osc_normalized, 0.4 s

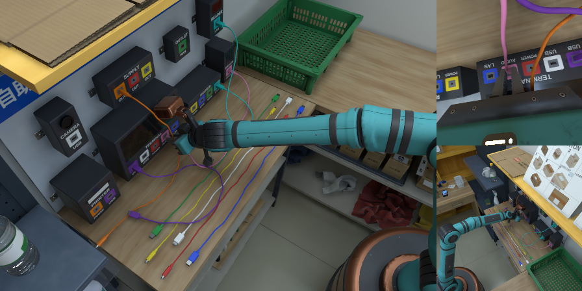R 983 23 54, 80 -13 -59, 16 99 0, 11. Camera 551 615 906, 26 -57 -78, -91 -42 0

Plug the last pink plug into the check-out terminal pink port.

[0.046, -0.007, -0.004, 0.000, 0.000, 0.000, 1.00]
